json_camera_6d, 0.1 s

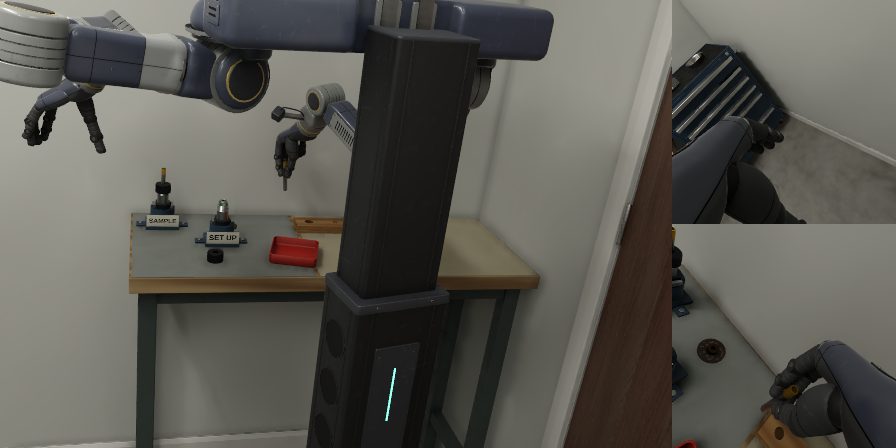R -119 -125 1745, -11 92 37, -53 -37 76, 0, tips 15 43 124, 24 58 126, 6 51 124, -10 43 56, -22 42 51. L -476 -148 1291, -8 87 49, 96 19 -19, 96, tips 15 12 123, 21 -106 124, 4 -106 125, -13 -107 122, -28 -104 102. Base. Camera 704, 11 -92 -37
{"right": {"position": [-0.119, -0.125, 1.745], "rotation": [-0.839, 0.108, -0.533, -0.532, -0.368, 0.763], "gripper": 0.000, "thumb": [0.015, 0.043, 0.124], "index": [0.024, 0.058, 0.126], "middle": [0.006, 0.051, 0.124], "ring": [-0.010, 0.043, 0.056], "little": [-0.022, 0.042, 0.051]}, "left": {"position": [-0.476, -0.148, 1.291], "rotation": [0.260, -0.460, 0.849, 0.963, 0.195, -0.189], "gripper": 0.096, "thumb": [0.015, 0.012, 0.123], "index": [0.021, -0.106, 0.124], "middle": [0.004, -0.106, 0.125], "ring": [-0.013, -0.107, 0.122], "little": [-0.028, -0.104, 0.102]}, "base": [0.000, 0.000, 0.000]}

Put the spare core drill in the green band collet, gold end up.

{"right": {"position": [-0.162, -0.120, 1.721], "rotation": [-0.839, 0.107, -0.534, -0.532, -0.369, 0.762], "gripper": 0.000, "thumb": [0.016, 0.050, 0.121], "index": [0.023, 0.051, 0.123], "middle": [0.006, 0.048, 0.123], "ring": [-0.011, 0.042, 0.056], "little": [-0.021, 0.041, 0.051]}, "left": {"position": [-0.476, -0.148, 1.291], "rotation": [0.260, -0.459, 0.850, 0.962, 0.195, -0.189], "gripper": 0.096, "thumb": [0.015, 0.012, 0.123], "index": [0.021, -0.106, 0.124], "middle": [0.004, -0.106, 0.125], "ring": [-0.013, -0.107, 0.122], "little": [-0.028, -0.104, 0.102]}, "base": [0.000, 0.000, 0.000]}
